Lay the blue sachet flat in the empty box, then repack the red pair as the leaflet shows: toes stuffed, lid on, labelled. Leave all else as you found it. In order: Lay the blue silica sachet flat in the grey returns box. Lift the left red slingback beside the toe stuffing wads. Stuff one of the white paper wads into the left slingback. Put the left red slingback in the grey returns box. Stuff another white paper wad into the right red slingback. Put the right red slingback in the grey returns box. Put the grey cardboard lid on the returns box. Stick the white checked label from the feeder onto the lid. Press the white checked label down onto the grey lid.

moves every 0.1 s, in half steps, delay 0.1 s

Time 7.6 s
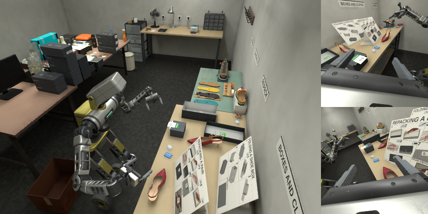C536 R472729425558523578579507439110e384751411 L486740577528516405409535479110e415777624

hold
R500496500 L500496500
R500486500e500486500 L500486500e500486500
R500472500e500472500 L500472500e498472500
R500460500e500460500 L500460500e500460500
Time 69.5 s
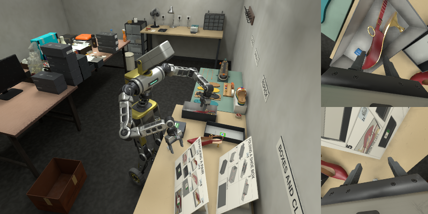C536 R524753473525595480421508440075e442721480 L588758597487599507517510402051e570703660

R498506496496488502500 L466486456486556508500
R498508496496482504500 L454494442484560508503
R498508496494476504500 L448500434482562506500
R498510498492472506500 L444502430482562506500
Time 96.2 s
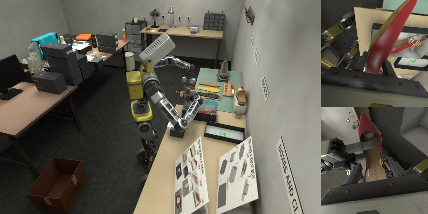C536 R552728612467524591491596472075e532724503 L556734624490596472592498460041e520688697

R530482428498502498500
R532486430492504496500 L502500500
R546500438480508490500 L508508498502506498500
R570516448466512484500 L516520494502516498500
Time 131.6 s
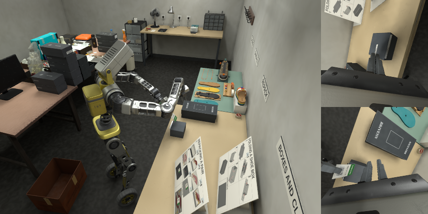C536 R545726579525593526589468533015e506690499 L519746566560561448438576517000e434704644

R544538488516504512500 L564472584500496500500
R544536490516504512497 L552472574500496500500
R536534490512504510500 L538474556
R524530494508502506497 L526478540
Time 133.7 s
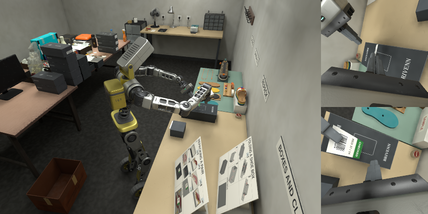C536 R594738589516591538594474522000e538696513 L572738603560561448437576517000e474698662

hold
hold
hold
hold
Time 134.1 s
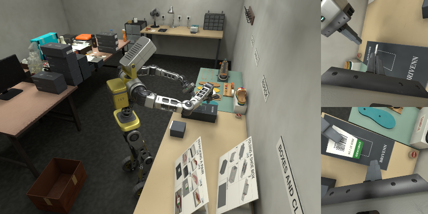C536 R597738589517591538594474522000e540696514 L575737603560561448438576517000e477698663

hold
hold
R494500516 L514506506
R488500532500500502500 L528512514
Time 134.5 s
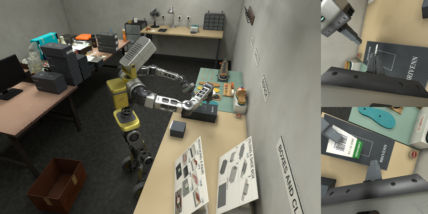C536 R597738589517591538594474521000e540696514 L575737604560561448438576517000e477698663

R488504536 L530514516
R490506530500498502500 L524512514
R494506522 L516510508500500498500
R498504512 L510508504
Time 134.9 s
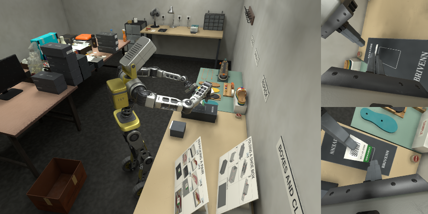C536 R594739597515591538594475522000e541696519 L581740607560561448438576517000e480700658

R498502504
hold
R500502500 L500500500
hold
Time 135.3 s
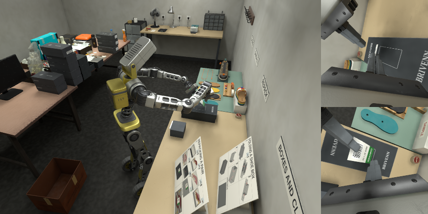C536 R594739597515591538594475522000e541696520 L582741607560560448438577517000e480701657

hold
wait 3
R498508504 L500518498500502500500
R498516506500500502500 L502536498
R498520508 L500544498
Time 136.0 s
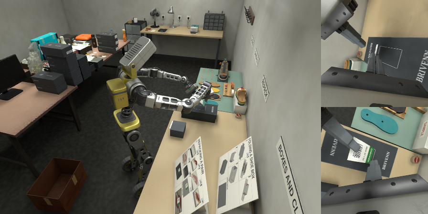C536 R594740598515591538594475522000e541697521 L582742607560560447438577518000e480702657

R498520508 L498540500
R498520508 L490534504
R498520508 L486528504
R498520510 L484526506
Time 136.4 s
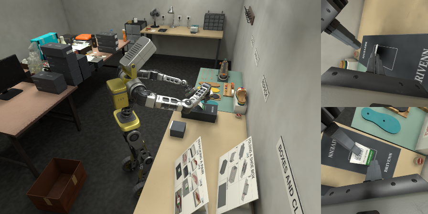C536 R593745599514591538595476522000e540698522 L581751607560560447438577518000e479707655

R498518508 L486526504
R500510504 L490526502
R500506502 L492524502
R500514506 L494516502
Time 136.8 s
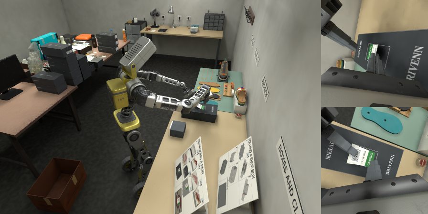C536 R593748601514591538594476522000e540700524 L578756608560560447438577518000e477710656

R498528512
R496538516
R496542516
R496540514
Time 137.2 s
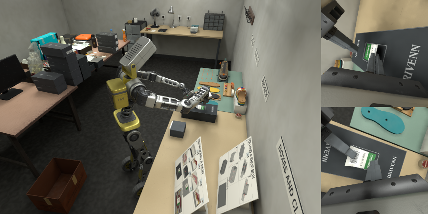C536 R593753603514591538594476522000e539702526 L578758608560560447438577518000e477711656

R498532510
R498526506
R498522502
R498514498
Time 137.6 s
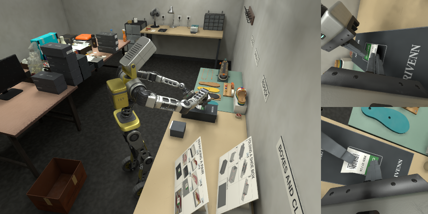C536 R592761606514591538594476522000e538705529 L578758608560560447438577518000e477711656

R500510498
hold
hold
L500500500500500502514
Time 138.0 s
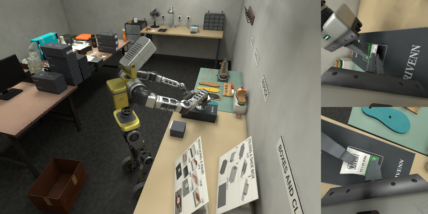C536 R592761606514591539594476522000e538705529 L578758608560560447438577518000e477711656

hold
hold
hold
L494502504
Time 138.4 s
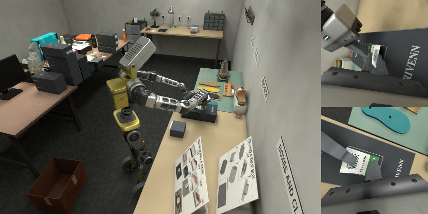C536 R592761606514591539594476522000e538705529 L577758608560561447438576518014e477711656

L482502506
L472500510
L468498510
L466492510500500500510
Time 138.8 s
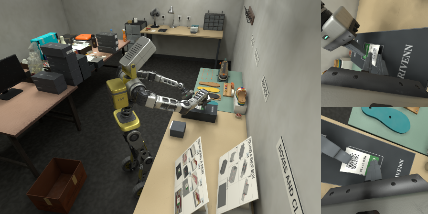C536 R592761606514591539594476522000e538705529 L574758609560561447438576518014e474711660

L462480512
L454464514500500500516
L446454516
L448454514500502500510
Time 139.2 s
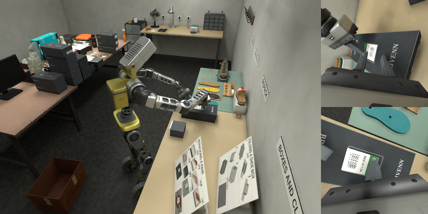C536 R592761606514591539594476522000e538705529 L565754612560561448438576518040e468707670

L456462512
R498502500 L472474508
R494492500 L488490502
R482486504
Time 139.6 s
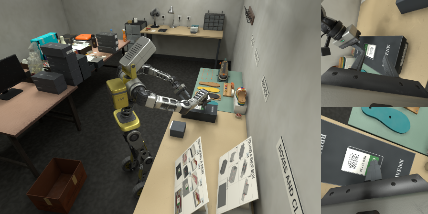C536 R592761606514591538594476522000e538705529 L556745614560561447438576518050e461702679

R466488510
R464500510
R476516506
R490520502
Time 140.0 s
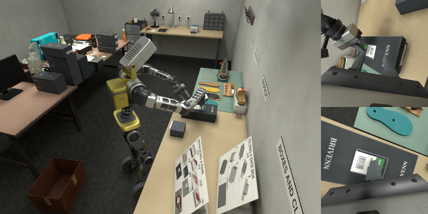C536 R586760607514591538594476522000e538706526 L555745614559561447438576518050e461702679

hold
R494502502
R490492502
R478488506
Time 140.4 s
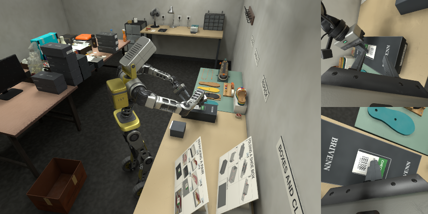C536 R585761607515591538594475522000e538706526 L555745614559561447438576518050e461702679

R466488510
R466502510
R478516506
R490520502
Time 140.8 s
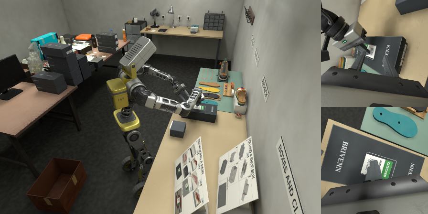C536 R579760609514591538594476522000e538707524 L555745614559561447438576518050e461702679

hold
L500500502
hold
hold
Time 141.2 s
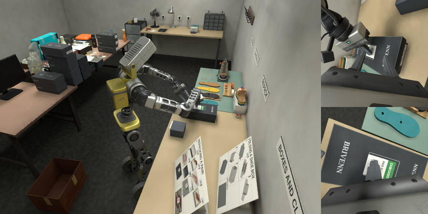C536 R578761610515591538594475522000e538707524 L555745614559561447438576518050e461702679

hold
R498486500
R500464500
R504440498498502500500 L498498502
R502432496496502498528 L494496508502498502500
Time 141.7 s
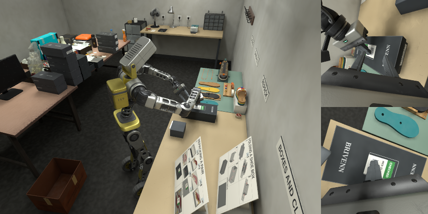C536 R578758610514591538594476522000e538706524 L555745614559561447438576518050e461702679

R502436488494502496500 L484490524512494508500
R500446480492504494540 L472488544522492516500
R500450474490506492500 L458484564532488524500
R498450472488506490505 L448482578542484530500e490430520
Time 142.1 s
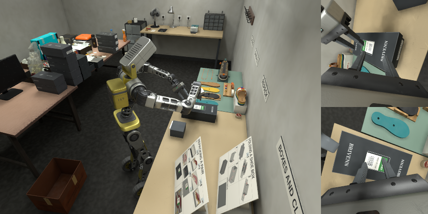C536 R578745607518592534594474521055e540699522 L552743620557568455433571522050e459697682

R500450474488504492500 L443482586546482532500e494424514
R500454476488504494500 L442482584544482530500
R498464480490504494500 L450484570536486526500
R498472486494502494500 L462486552526490520500
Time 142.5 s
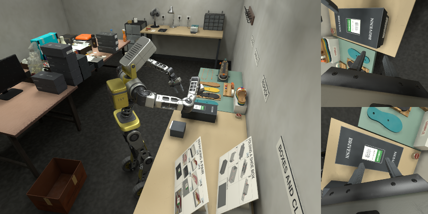C536 R578734601525594525593470520060e541693520 L540739637544589486417546531050e457682685

R500484492 L480492528
L494500510504498504500
L500502502502500502500
hold
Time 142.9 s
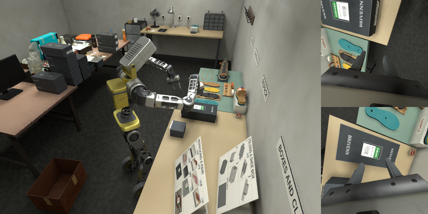C536 R577730599527594522593468520060e542691519 L535737644537593499412535532050e456678686

hold
hold
hold
hold
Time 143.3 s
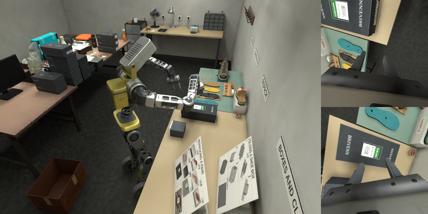C536 R578730599527594522593468520060e542691519 L535737644536593500412534532050e457678686

hold
hold
hold
hold
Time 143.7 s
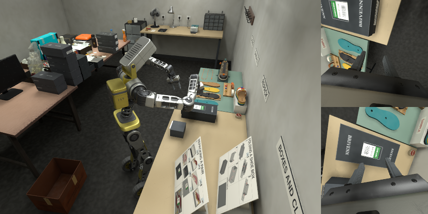C536 R578730599527594522593468520060e542691519 L535737644536593500412534532050e457678686

done
